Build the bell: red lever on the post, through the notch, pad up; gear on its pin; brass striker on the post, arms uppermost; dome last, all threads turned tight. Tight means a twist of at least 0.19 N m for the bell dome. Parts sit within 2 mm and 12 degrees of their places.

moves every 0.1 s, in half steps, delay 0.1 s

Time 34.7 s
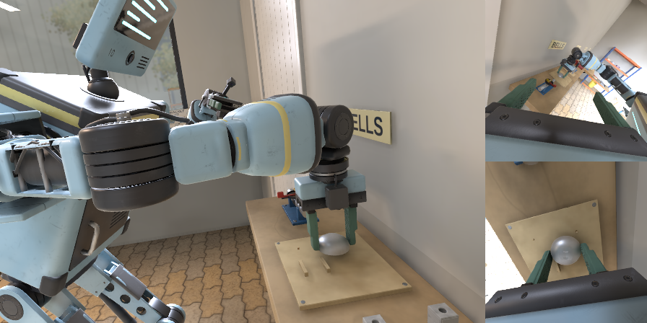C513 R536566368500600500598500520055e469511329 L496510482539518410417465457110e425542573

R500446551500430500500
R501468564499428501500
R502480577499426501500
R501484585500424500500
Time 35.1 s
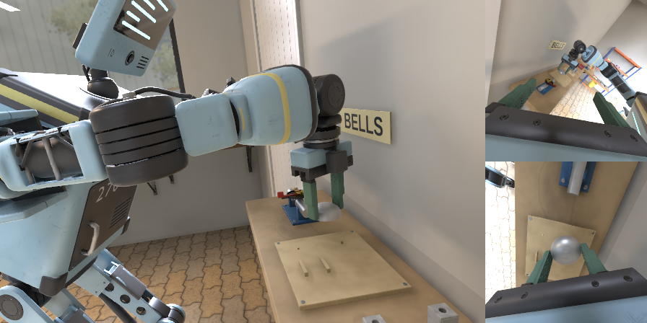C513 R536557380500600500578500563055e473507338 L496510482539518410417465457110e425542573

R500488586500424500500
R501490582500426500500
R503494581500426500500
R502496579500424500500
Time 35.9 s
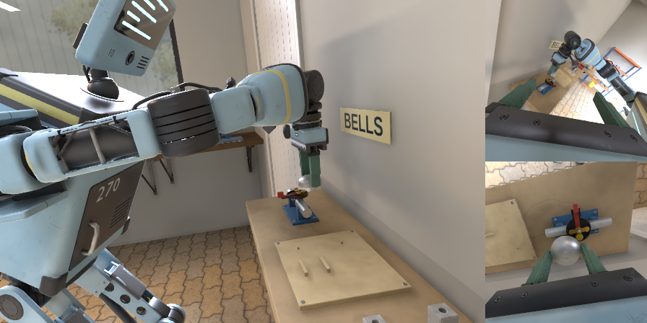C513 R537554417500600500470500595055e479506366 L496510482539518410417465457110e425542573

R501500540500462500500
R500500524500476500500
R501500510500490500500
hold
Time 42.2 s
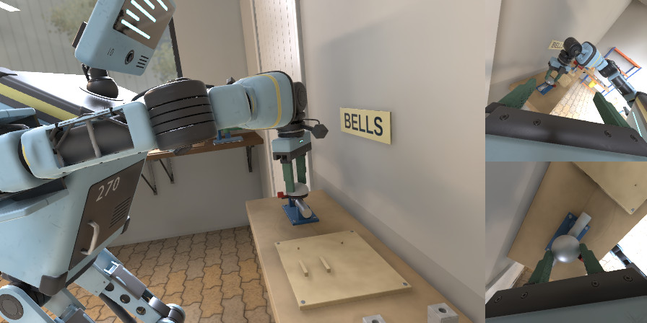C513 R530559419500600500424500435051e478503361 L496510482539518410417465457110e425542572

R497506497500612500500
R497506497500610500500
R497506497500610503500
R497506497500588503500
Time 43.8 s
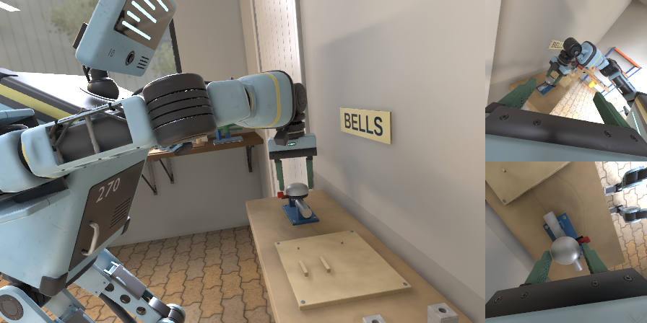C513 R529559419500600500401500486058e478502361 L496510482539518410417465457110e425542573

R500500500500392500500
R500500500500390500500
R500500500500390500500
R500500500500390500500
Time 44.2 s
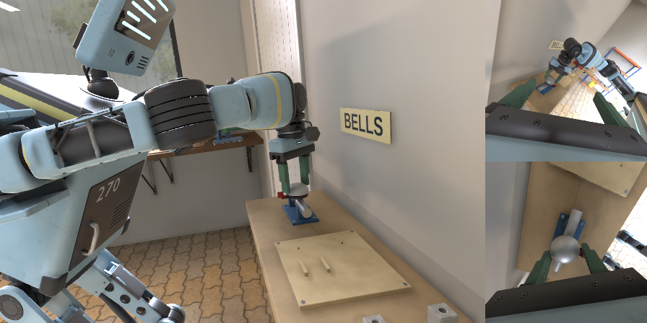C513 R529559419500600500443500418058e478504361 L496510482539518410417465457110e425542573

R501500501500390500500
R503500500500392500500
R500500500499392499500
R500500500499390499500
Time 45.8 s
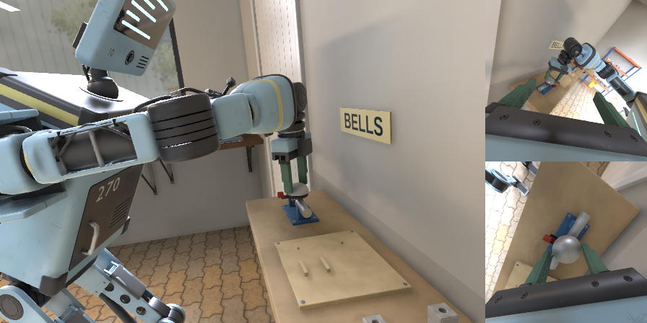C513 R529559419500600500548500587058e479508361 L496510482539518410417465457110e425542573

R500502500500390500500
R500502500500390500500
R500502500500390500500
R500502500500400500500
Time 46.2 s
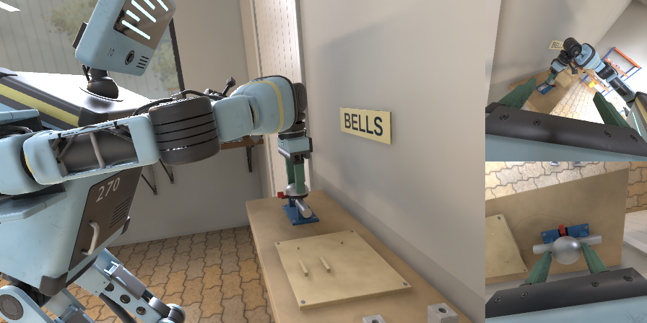C513 R529560419500600500467500594058e479509360 L496510482539518410417465457110e425542573

R500500500499438499500
R500500500499478499500
hold
hold
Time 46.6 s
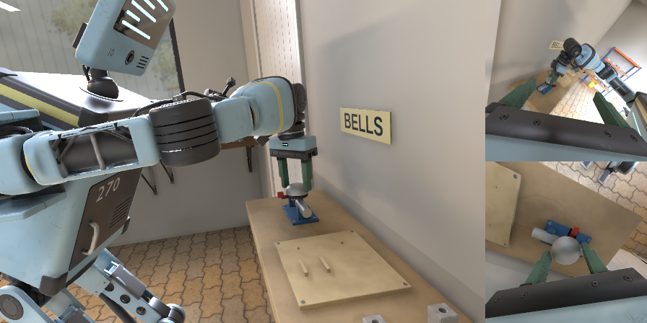C513 R529560419500600500434500575058e479510360 L496510482539518410417465457110e425542573

R500500500500502500489
hold
hold
hold
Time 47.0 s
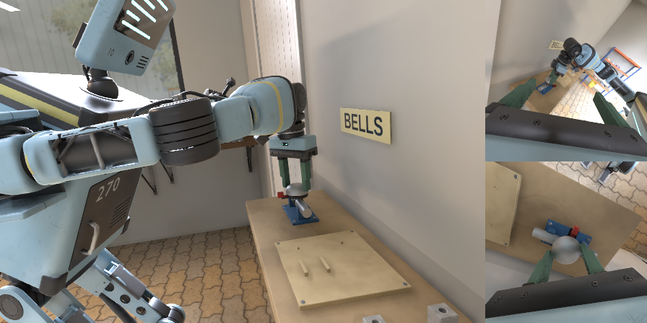C513 R529559419500600500434500575052e479509360 L496510482539518410417465457110e425542573

R500504500501506501500
R500504500501546501500
R500504500500588500500
R500504500500608500500e501490504
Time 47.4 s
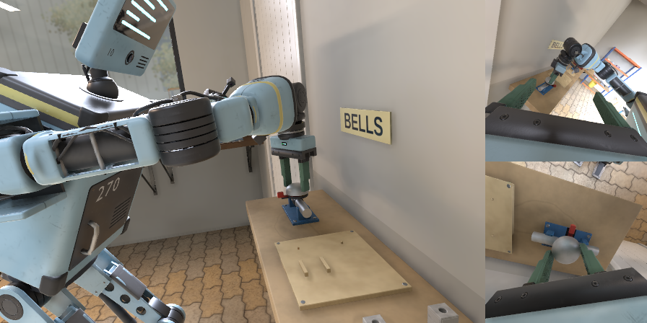C513 R529559419500600500463500593051e479509360 L496510482539518410417465457110e425542573

R500504500501612501500
R500504500500610500500
R500504500500610500500
R500504497500610500500
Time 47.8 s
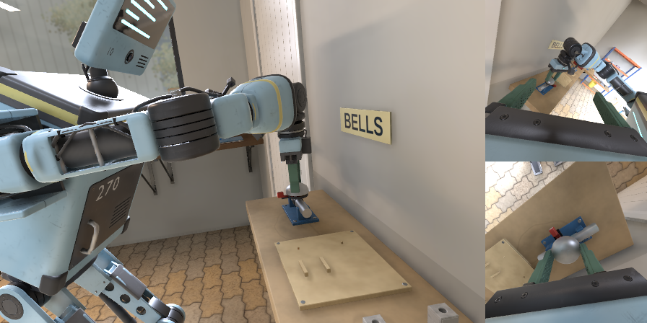C513 R529559419500600500544500590051e479508361 L496510482539518410417465457110e425542572

R500504497500610500500
R500504497500610500500
R500504497500610500500
R499504496500610500500
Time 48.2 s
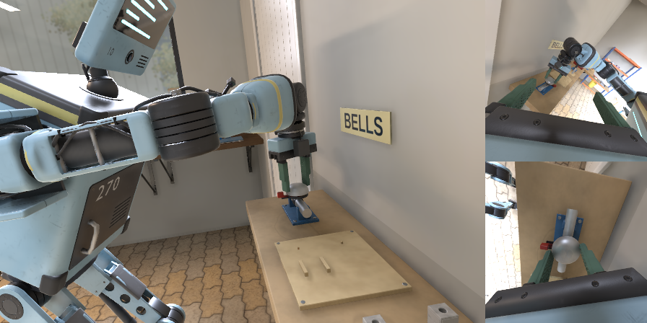C513 R530559419500600500599500517051e479507361 L496510482539518410417465457110e425542572

R499504496500610500500
R497504497500610500500
R497504497500610500500
R497504497500610503500e500492503
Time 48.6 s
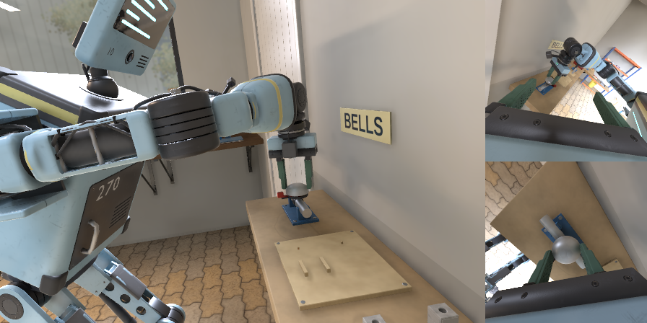C513 R530559419501600501579500439051e479507361 L496510482539518410417465457110e425542572

R496504496500610503500
R496506496499610501500
R496506498499610501500
R496506498500610503500
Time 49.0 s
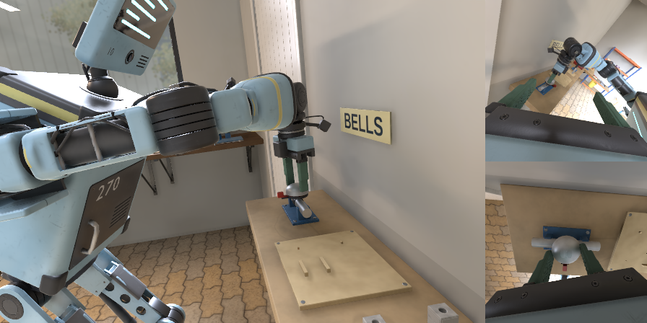C513 R530559419501600500508500400051e479505361 L496510482539518410417465457110e425542572

R496506498501610501500
R496506498501610501500
R496506498500610503500
R496506498500610503500
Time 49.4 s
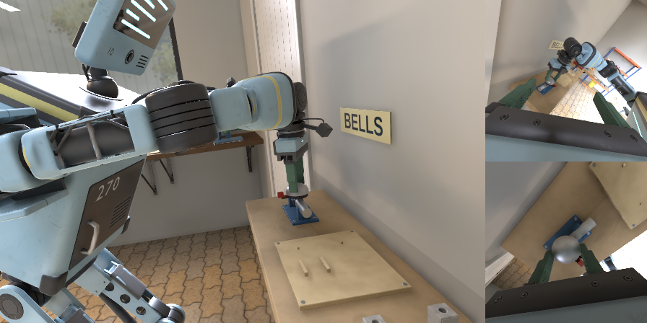C513 R530559419501600500439500421050e478504361 L496510482539518410417465457110e425542572

R496506498500610500500e500492500
R496506498500610500500
R497506500500610503500
R497506500500610503500
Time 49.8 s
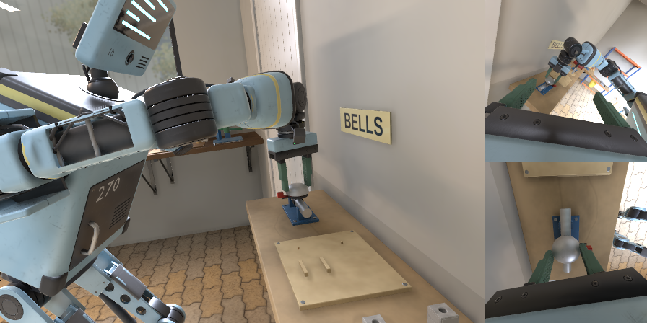C513 R530559419500600500400500503050e478503361 L496510482539518410417465457110e425542573

R497506500500602500500
R497504500500562500500
R497504500501522501500
hold
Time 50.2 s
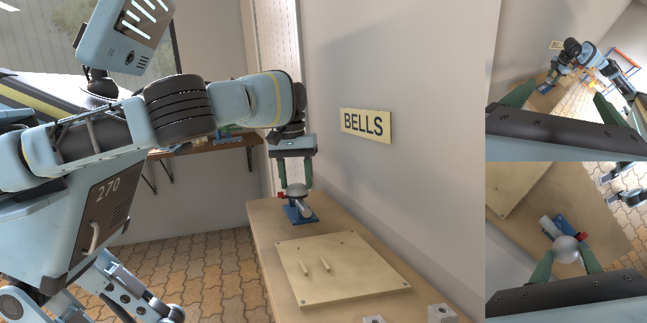C513 R530559419501600500409500541050e478502361 L496510482539518410417465457110e425542573

hold
R497506500499500501509
hold
hold
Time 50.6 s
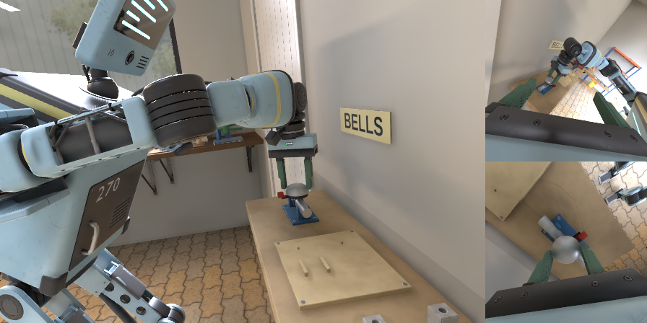C513 R529560419500600500409500541059e478502361 L496510482539518410417465457110e425542573

hold
R500498500500492500500
R500498500500452500500
R500498500500412500500
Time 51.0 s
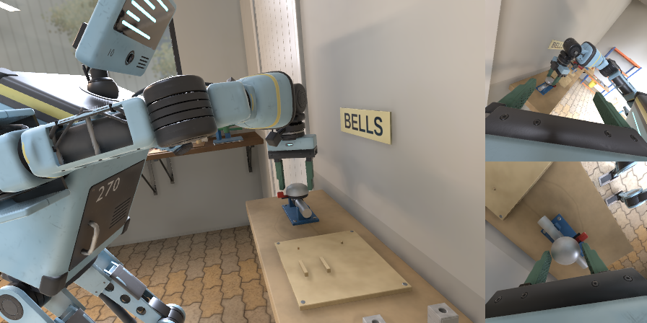C513 R529560419500600500403500526059e478502361 L496510482539518410417465457110e425542573

R500498500500396500500
R500498500500390500500
R500498500500390500500
R500500500499390501500
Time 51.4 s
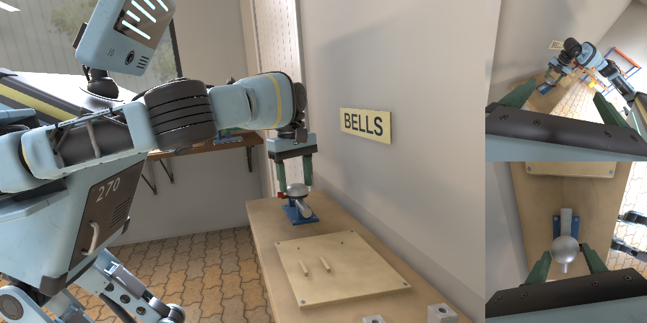C513 R529559419500600500415500447059e478504361 L496510482539518410417465457110e425542573

R500502500499390501500e501502504
R501500501500390500500
R501498501500392500500
R500500500500392500500
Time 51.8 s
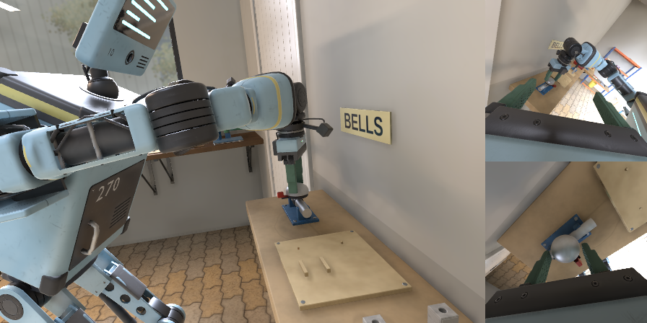C513 R529559419500600500482500402059e479505361 L496510482539518410417465457110e425542573

R500500500500392500500
R500500500500390500500
R500500500500390500500
R500500500500390500500
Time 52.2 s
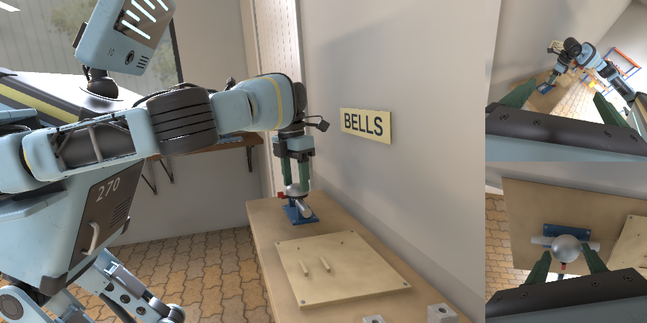C513 R529559419500600500569500428059e479506361 L496510482539518410417465457110e425542572

R500500500500390500500
R500500500500390500500
R500500500500392500500
R500500500500390500500
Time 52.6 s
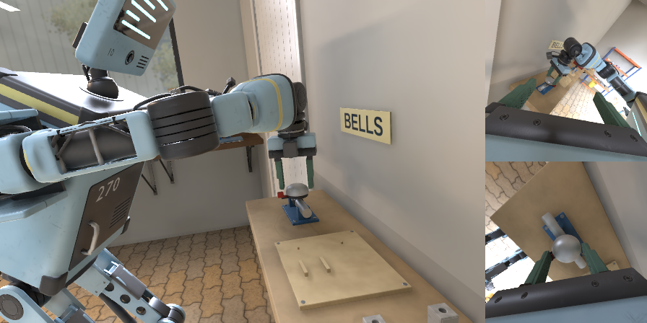C513 R529559419500600500600500503059e479507360 L496510482539518410417465457110e425542573

R500500500500390500500
R500502500499392501500
R500502500499390501500
R500500500500390500500
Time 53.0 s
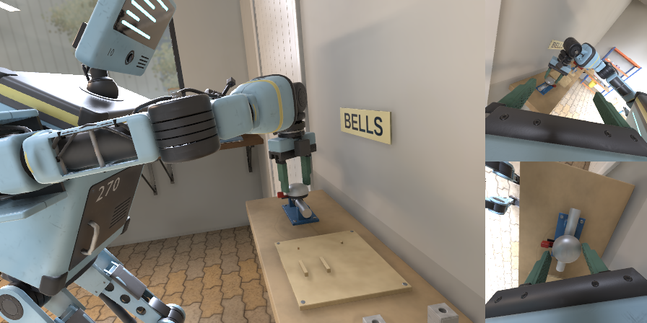C513 R529559419499600500565500576059e479508361 L496510482539518410417465457110e425542572

R500500500500390500500
R500500500500390500500
R500502500500390500500
R500502500500392500500
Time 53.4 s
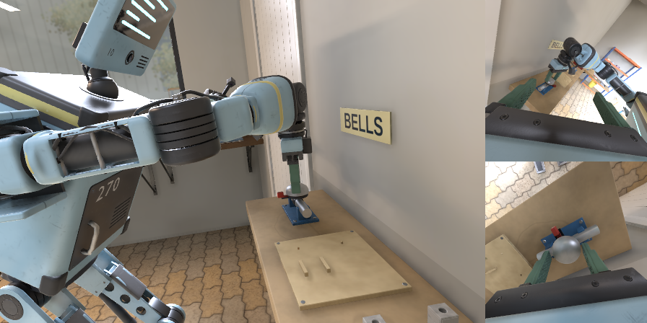C513 R529560419500600500487500599059e479509361 L496510482539518410417465457110e425542573

R500502500500392500500
R500502500499398499500e500496500
R500502500499438499500
R500500500500478500500
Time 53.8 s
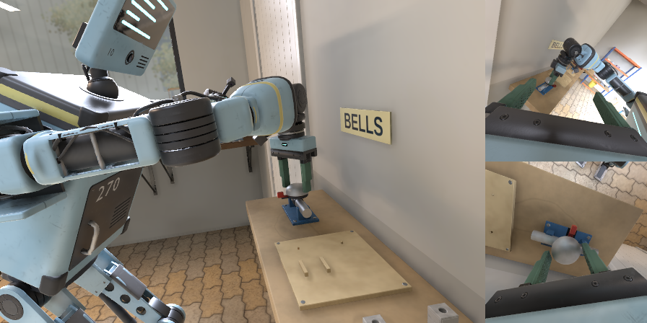C513 R529560419500600500435500576059e479509361 L496510482539518410417465457110e425542572

hold
hold
R500500500500500500489
hold
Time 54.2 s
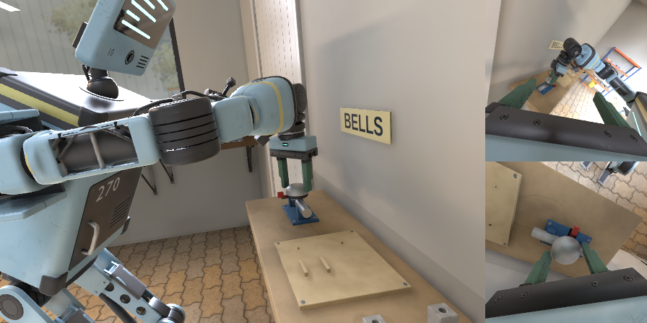C513 R529560419500600500433500575053e479509361 L496510482539518410417465457110e425542572

hold
hold
R500502500500508500500
R500502500500548500500
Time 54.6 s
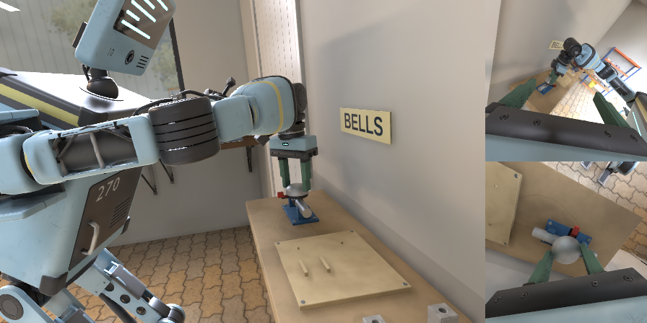C513 R529560419500600500439500579052e479509360 L496510482539518410417465457110e425542572

R500502500500588500500
R500502500500606500500
R500502500500610500500
R500502500500608500500
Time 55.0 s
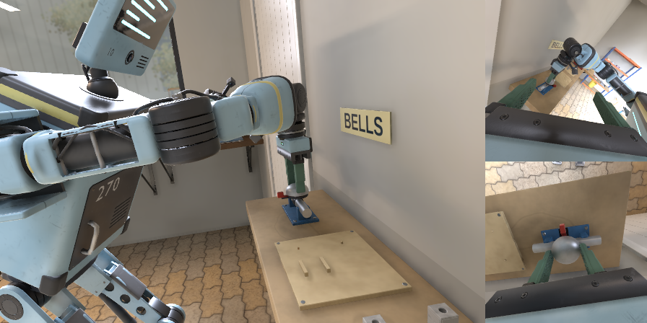C513 R529560419500600500514500599051e479509361 L496510482539518410417465457110e425542572

R500502500500610500500
R499502499501612499500
R500502497501610499500e500490497
R500502497501610501500
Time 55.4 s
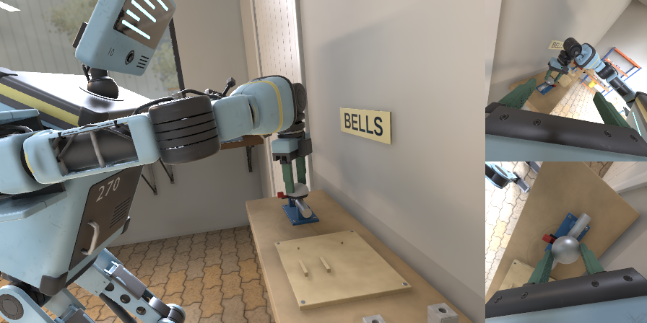C513 R530560419500600500577500564051e479508361 L496510482539518410417465457110e425542572

R500502497501608501500
R499504499500610500500
R497504497500610500500
R497504497500610500500
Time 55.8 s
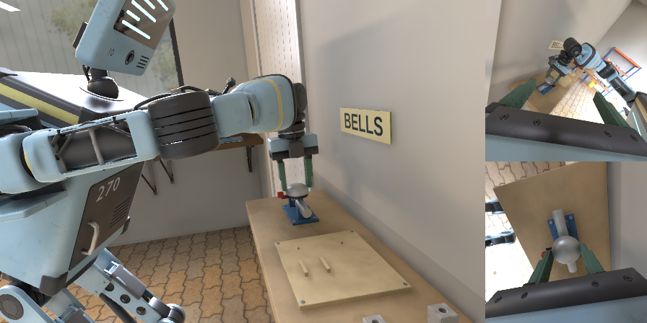C513 R530560419501600501597499476051e479507360 L496510482539518410417465457110e425542572

R497504497499610501500
R497504497500610503500
R497504497501610501500
R497504497500610500500
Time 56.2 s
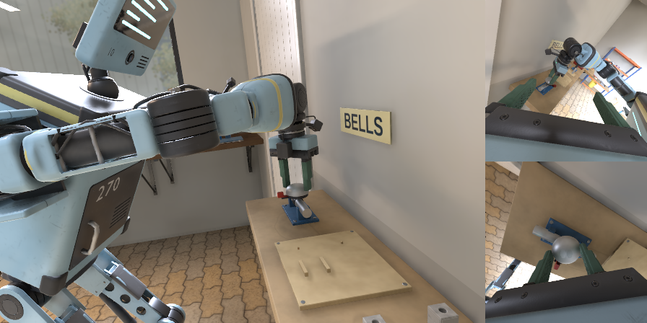C513 R530560419501600501556500417051e479506360 L496510482539518410417465457110e425542572

R496504498499610501500
R496504498500610503500
R496504498501610501500e500494500
R496504498501610501500
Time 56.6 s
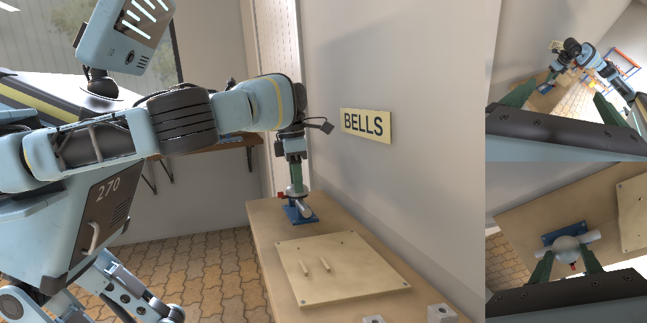C513 R530559419501600500466501406051e479505361 L496510482539518410417465457110e425542572

R496504498500608503500
R496504498500608503500
R496504498500610500500
R496504498500610500500
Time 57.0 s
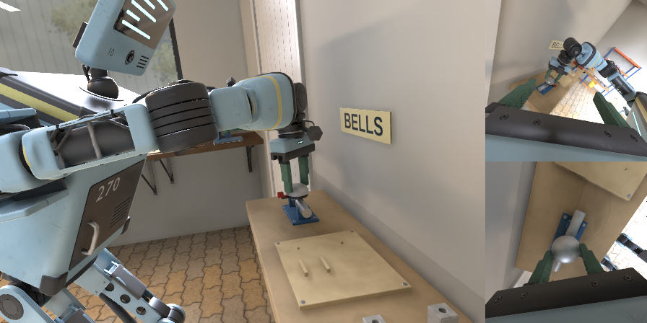C513 R530559419501600500412501452051e478504361 L496510482539518410417465457110e425542572

R497504500501610501500e500492503
R497504500500608503500
R497504500500602503500
R497502500501564501500
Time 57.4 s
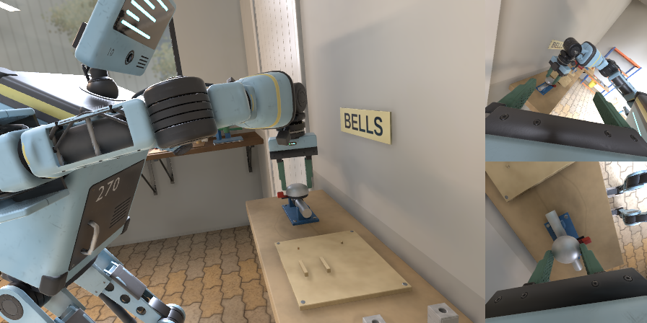C513 R530559419500600500407500537051e478502361 L496510482539518410417465457110e425542572

R497504500500522500500
hold
hold
R497504500500498503508
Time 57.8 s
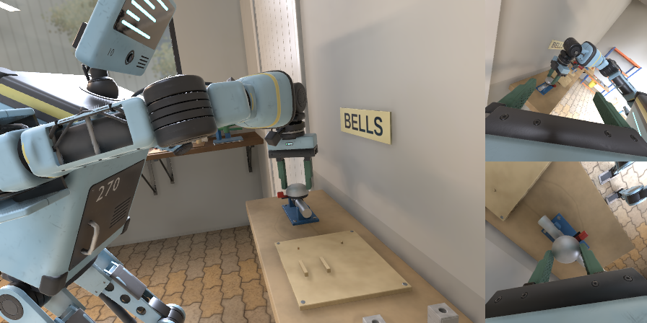C513 R530559419501600500409501541050e478502361 L496510482539518410417465457110e425542572

hold
hold
hold
R500498500500492500500
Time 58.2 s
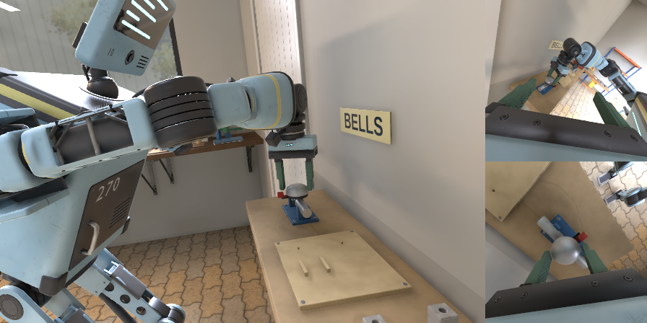C513 R529560419499600500408500540058e478502361 L496510482539518410417465457110e425542572

R500498500500454500500
R500498500500412500500
R500498500500394500500
R500498500500390500500
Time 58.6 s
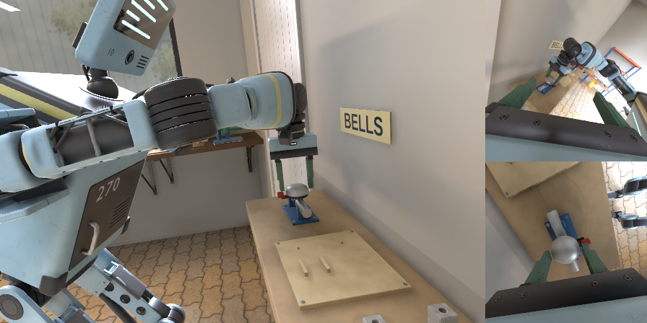C513 R529559419500600500401500486058e478503361 L496510482539518410417465457110e425542572

R500500500500390500500
R500500500500390500500
R500500500500390500500
R500500500500392500500
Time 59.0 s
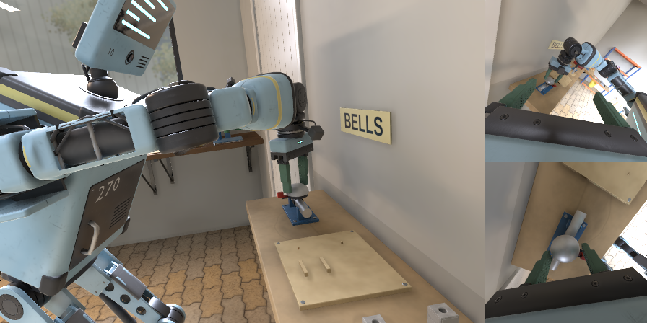C513 R529559419500600500444500417058e479505361 L496510482539518410417465457110e425542572

R500500500500392500500
R500500500500392500500
R500500500500390500500
R500500500500390500500
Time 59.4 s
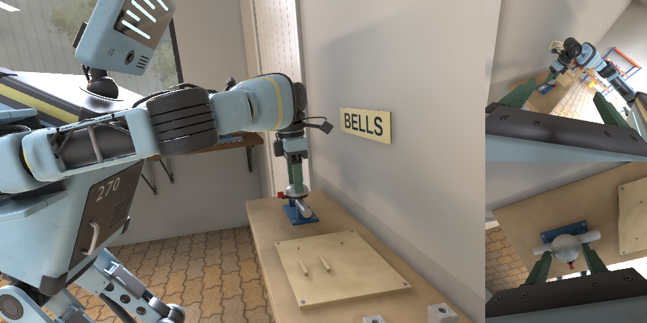C513 R529559419500600500523500403058e479506361 L496510482539518410417465457110e425542572

R500500500500390500500e500498500
R500500500500392500500
R501500501500392500500
R500500500500390500500
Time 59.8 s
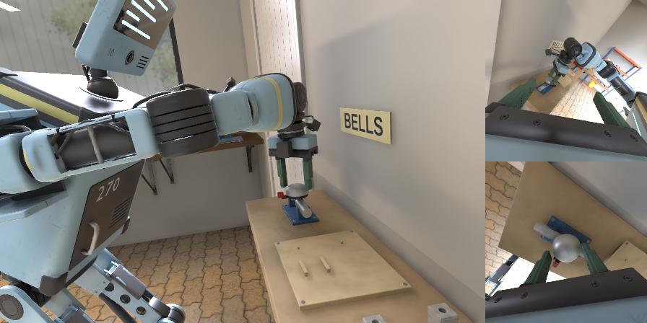C513 R529559419500600500588500452058e479507361 L496510482539518410417465457110e425542573

R500500500500388500500
R500500500500392500500
R500500500500392500500
R500500500500390500500
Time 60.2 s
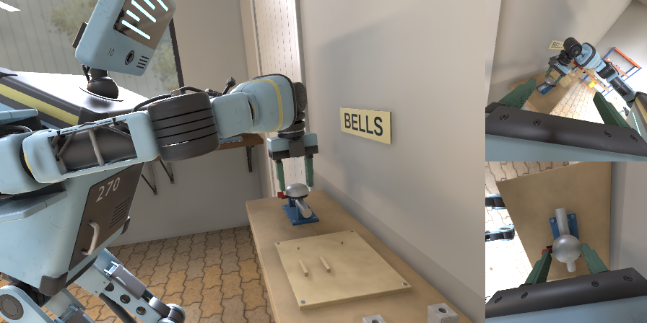C513 R529559419500600500594500533058e479508360 L496510482539518410417465457110e425542573

R500500500500390500500
R500500500500390500500
R500500500500390500500
R500502500499390499500
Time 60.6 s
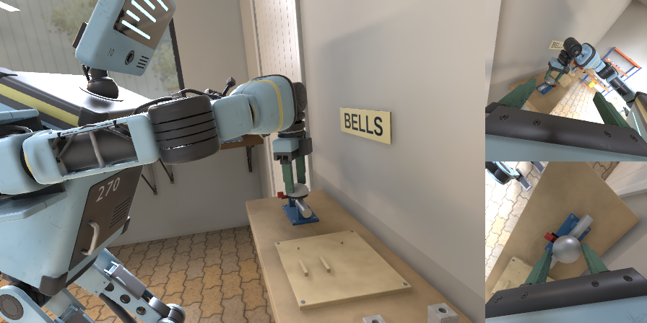C513 R529559419500600500528500596058e479509360 L496510482539518410417465457110e425542573

R500502500499392499500
R500502500499392501500
R501502499499390501500
R500502500500398500500
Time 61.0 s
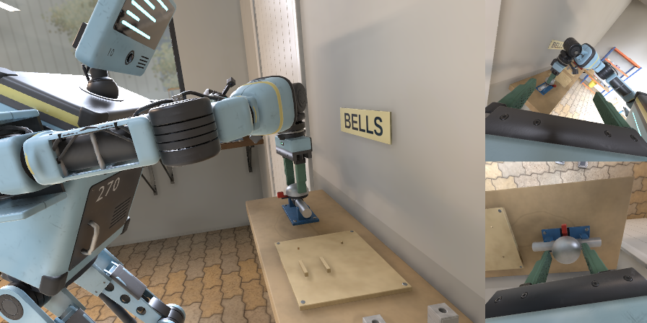C513 R529560419500600500457500590058e479510361 L496510482539518410417465457110e425542573

R500502500500438500500
R500502500500478500500
hold
hold
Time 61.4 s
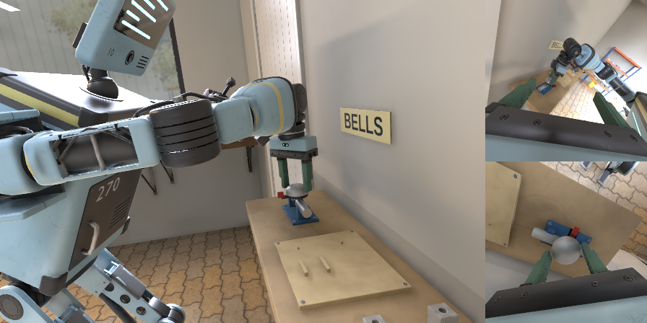C513 R529560419500600500434500575058e479510361 L496510482539518410417465457110e425542573

R500500500500500500489
hold
hold
hold
R500502500500508500500
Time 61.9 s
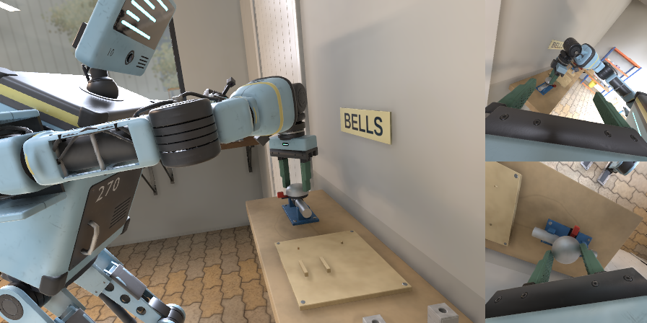C513 R529560419500600500434500575051e479510361 L496510482539518410417465457110e425542573

R500502500500546500500
R500502500500588500500
R500502500500606500500e499494499
R500502500500610500500
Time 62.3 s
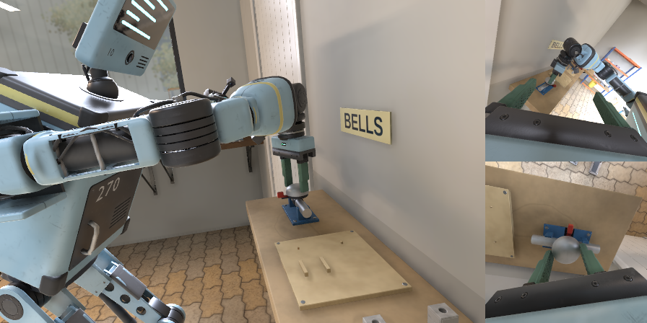C513 R529560419500600500473500596051e479509361 L496510482539518410417465457110e425542573

R500502500500610500500
R500502500500610500500
R500502500500610500500
R500502497501610499500
